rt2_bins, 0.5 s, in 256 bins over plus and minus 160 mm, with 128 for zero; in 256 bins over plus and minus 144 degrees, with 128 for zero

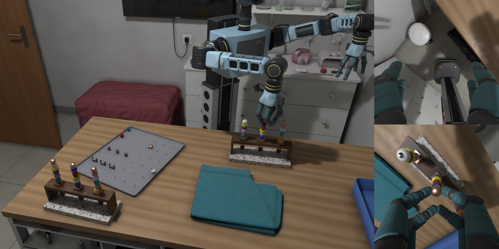R 552 -303 1044, 0 0 -100, -4 100 0, 11, tips 18 -14 130, 19 14 130, -19 7 128, -19 -5 128. L 562 185 1139, 0 0 -100, 0 -100 0, 112, tips 19 66 131, 19 -66 131, -19 -66 131, -19 66 131. Base. Camera 1245 -1132 1657, -72 47 -52, 55 84 0

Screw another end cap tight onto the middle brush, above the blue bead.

0 124 120 128 128 128 99 255 128 128 128 128 128 128 128 128 128 128 128 128 128 128 128 128 128 128 0 128 128 128 128 128 128 128 128 128 128 128 128 128 128 128
